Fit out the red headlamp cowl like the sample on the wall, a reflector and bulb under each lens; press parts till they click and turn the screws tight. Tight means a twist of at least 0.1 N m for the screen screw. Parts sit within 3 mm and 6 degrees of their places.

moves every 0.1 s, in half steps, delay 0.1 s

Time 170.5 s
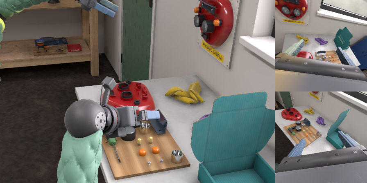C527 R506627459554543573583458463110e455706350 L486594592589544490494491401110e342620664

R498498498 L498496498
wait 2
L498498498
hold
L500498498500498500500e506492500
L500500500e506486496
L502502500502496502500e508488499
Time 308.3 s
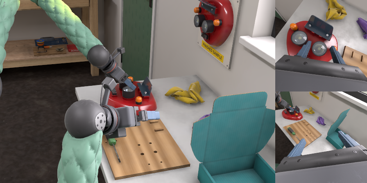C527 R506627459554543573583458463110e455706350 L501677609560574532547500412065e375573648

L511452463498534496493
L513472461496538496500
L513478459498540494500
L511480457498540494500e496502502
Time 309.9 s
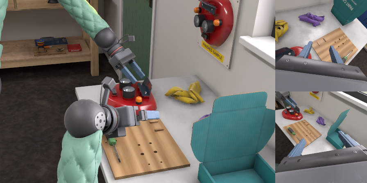C527 R506627459554543573583458463110e455706350 L510658578564565458450493414058e382535610

L505478456496540496500e529528534
L503480460496540496500e527538542
L503480462498538494500e526542546
L503480460498538494500e528548552
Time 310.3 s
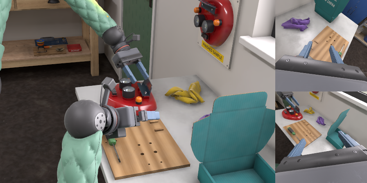C527 R506627458554543573583458463110e455706350 L511655570552562441429493430058e385539616

L503478460498538494500e532554556
L503478460496538494500e536560555
L503480462496538494500e543552543
L503480462498540494500e554540524
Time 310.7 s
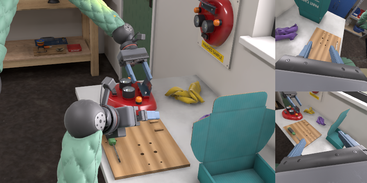C527 R506627459554543573583458463110e455706350 L512650561534558426410496456058e388549627

L501478462498538494500e557526510
L499480462498536496500
L500482468498532496500
L500484474498528496500
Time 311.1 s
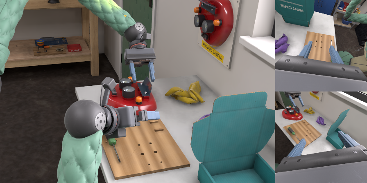C527 R506627458554543573583458463110e455706350 L513647553514557419402498482058e397555630

L498486480498522496500
L499490486498514498500
L497492490498508500500
hold
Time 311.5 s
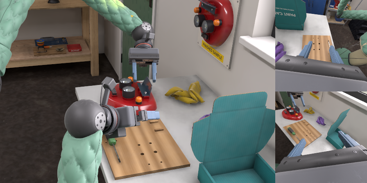C527 R506627459554543573583458463110e455706350 L514645550503555417400500496058e403558631

hold
hold
R498498502
R495502514500496500500
R493506535498490502500e509492507
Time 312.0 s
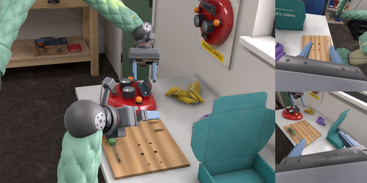C527 R506627459554543573583458463110e455706350 L514645550502555416400500497058e403558631

R490514557496484504500e515480507
R486520575494480506500e523474516
R479528592493474509500e528472522
R474536606493470509500e530464524
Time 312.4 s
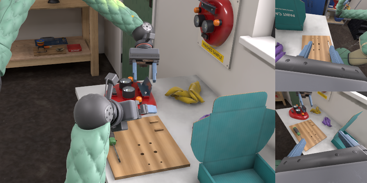C527 R504632473542547578589461476110e459702352 L514645550502555416400500497058e403558631

R468546611491470511500e532458524
R463558617491468515500e534454527
R461564613489468517500e536448529
R460570607489470517500e534446529
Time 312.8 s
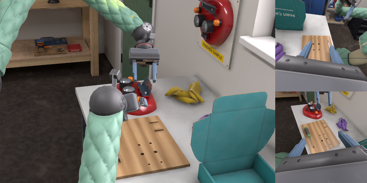C527 R498643498519555581595468499110e466693357 L514645550502555416400500497058e403558631

R459578599487474519500e532446530
R463582587487478519500e530444530
R466584575487480519500e528444530
R471582560487484517500e524450526
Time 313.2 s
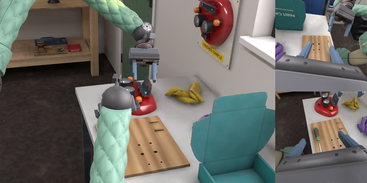C527 R491658517499563578597480517110e473680363 L514645550502555416400500497058e403558631

R477576546489490515500e520454525 L498496498
R483570533489492513500e515462519
R488560525491494511500e514466521
R493548517493496509500e512470519
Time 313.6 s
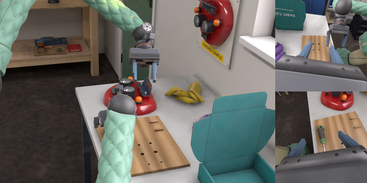C527 R486677528483569570596495528110e477669368 L514645550502555416400500497058e403558630

R495534508494498506500e507486512
R496516502e505492512
hold
hold
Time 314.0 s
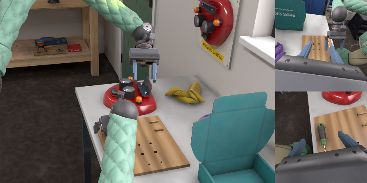C527 R485684531479571568596500529110e479664370 L514645550502555416400500497058e403558630

hold
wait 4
R496494498
hold
hold
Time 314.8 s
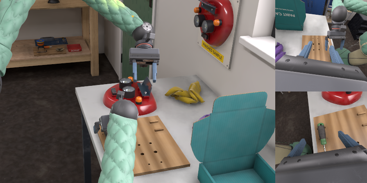C527 R485684531480571568596500529110e479663370 L514645550502555416400500497058e403558630

hold
R500506498500502500460
R500514498500502502460
R498518498500500502460
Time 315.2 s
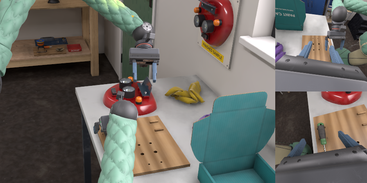C527 R485685530480571568596500528109e479663370 L514645550502555416400500497058e403558630

R498518498500500500460
R498522498500502500472
R498524500
R500530500
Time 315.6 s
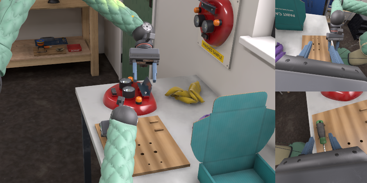C527 R485690530480571568596501528050e478666369 L514645550502555416400500497058e403558630

R500532498
R498530498
R498524498
R498512498
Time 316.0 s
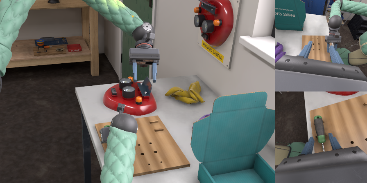C527 R485697531480570568596501528050e477671369 L514645550502555416400500497058e403558630

hold
hold
R498496500500500500460
R498496500500500500460
R498496498500500498460
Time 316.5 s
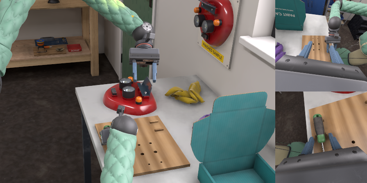C527 R485698531480571568596501528048e477672369 L514645550502555416400500497058e403558630

R498496498500500498463
hold
hold
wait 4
R498478498
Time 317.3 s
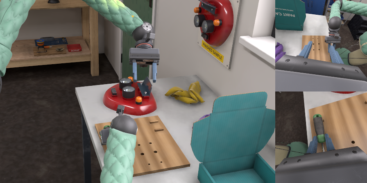C527 R485698531480571568596500528026e477671369 L514645550502555416400500497058e403558630

R500456498
R510430495506502502500
R521414492512506503500
R539420487522510504500
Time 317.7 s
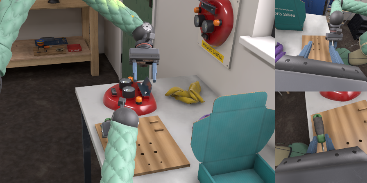C527 R487688530480569570596500527026e478668369 L514645550502555416400500497058e403558630

R555432486530514504500
R561446483535516505500
R563448483535516505500e478552478
R561452483533516506500
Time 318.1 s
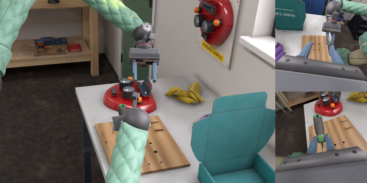C527 R497675528485554583598499518026e475673363 L514645550502555416400500497058e403558630

R559452483530516504500
R549460484526514504500
R541464487522510502500
R527474492516508501500
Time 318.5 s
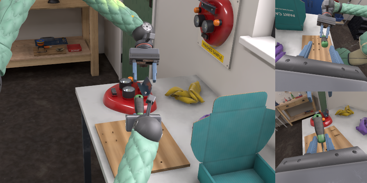C527 R511665524494533594600501506026e471682360 L514645550503555416400500497058e403558631

R516482495512506501500
hold
R500494498
hold
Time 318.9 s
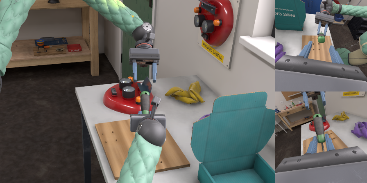C527 R515663523497526596600501503026e469686360 L514645550502555416400500497058e403558631

hold
L498508480e529504492
L499520460e541506487
L499534440e555512486
L499542430e563516485
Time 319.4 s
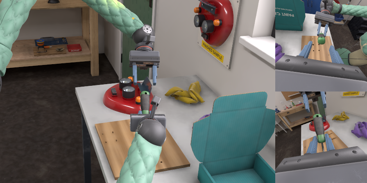C527 R515663523497526596600501503026e469686360 L514647546502555416400500497058e406558629

L499540432e563516485
L498532444
R496496498 L497522460
L496514472
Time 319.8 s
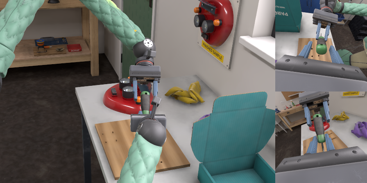C527 R515663523497526596600501503026e469686360 L514656534502555416400499497058e415560627

L497504484
hold
hold
L498496498500502500460
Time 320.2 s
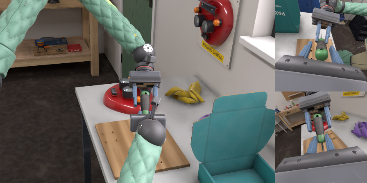C527 R515663523497526596600501503026e469686360 L514659529502555416400500497058e418561627

L498496498500502500460
L498496498500500500460
L498496500500498498467
hold
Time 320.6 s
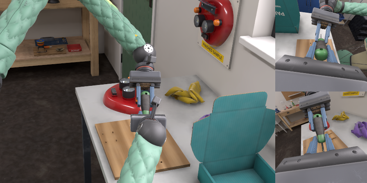C527 R515663523497526596600501503026e469686360 L514659529502555416400499498033e418561626

hold
L500496498
hold
hold
R496496498500500500524
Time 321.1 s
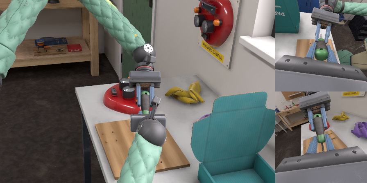C527 R515663523497526596600500503026e469686360 L514659529502555416400500498033e418561627

hold
hold
hold
hold
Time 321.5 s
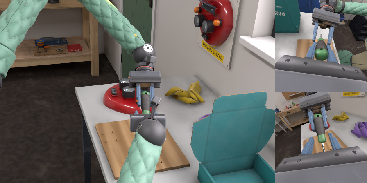C527 R514663523497526596600501503050e469686360 L514659529503555416400500497033e418561627

hold
R498492480
R499486460 L498496502502500500500
R500482444 L497492518506500502500
R499482440 L497486540512498503500e495484488
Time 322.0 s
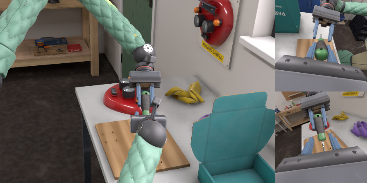C527 R515662519497526596600501503050e468686356 L514659529503555417400500497033e418561626

R498484452 L495480569521488516500e479478490
R498488468 L497474591527474532500e471472486
R497492486 L498472604529462542500e469470484
L498472608532454546500e473472484
